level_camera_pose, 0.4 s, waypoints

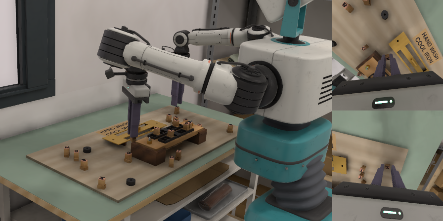R 87 555 1739, 0 100 0, 54 0 84, 27. L -64 546 1353, 0 100 0, -38 0 92, 15. Base. Camera 615, 3 32 95, 100 -8 0
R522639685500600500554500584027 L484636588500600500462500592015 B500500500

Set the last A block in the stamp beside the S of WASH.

R522639685500600500553500585027 L491622590500600500539500592008
